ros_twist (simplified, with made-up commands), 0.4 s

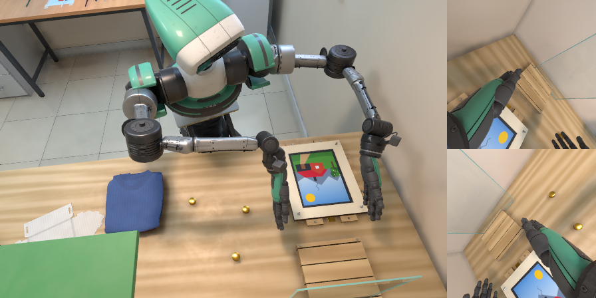R 619 139 159, 52 71 -46, 33 -67 -66, 30, tips 55 104 74, 27 143 97, 5 154 102, -18 145 97, -40 123 85. L 644 275 148, 21 -90 -38, -75 -40 52, 28, tips 56 -104 74, 27 -143 97, 4 -151 106, -18 -144 98, -40 -123 85. Base. Camera 859 -146 922, -55 14 -82, 33 94 -6

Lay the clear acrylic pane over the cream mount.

right_twist: {linear: {x: 0.124, y: -0.091, z: 0.024}, angular: {x: -0.17, y: -0.66, z: 0.02}}
right_gripper: {position: 0.030}
right_thumb: {thumb_x: 0.000, thumb_y: 0.000, thumb_z: 0.000}
right_index: {index_x: 0.000, index_y: 0.000, index_z: 0.000}
right_middle: {middle_x: 0.000, middle_y: 0.000, middle_z: 0.000}
right_ring: {ring_x: 0.000, ring_y: 0.000, ring_z: 0.000}
right_little: {little_x: 0.000, little_y: 0.000, little_z: 0.000}
left_twist: {linear: {x: 0.132, y: -0.068, z: 0.012}, angular: {x: -0.17, y: -0.70, z: -0.02}}
left_gripper: {position: 0.028}
left_thumb: {thumb_x: 0.000, thumb_y: 0.000, thumb_z: 0.000}
left_index: {index_x: 0.000, index_y: 0.000, index_z: 0.000}
left_middle: {middle_x: 0.000, middle_y: 0.000, middle_z: 0.000}
left_ring: {ring_x: 0.000, ring_y: 0.000, ring_z: 0.000}
left_little: {little_x: 0.000, little_y: 0.000, little_z: 0.000}
cmd_vel: {linear: {x: 0.000, y: 0.000}, angular: {z: 0.000}}
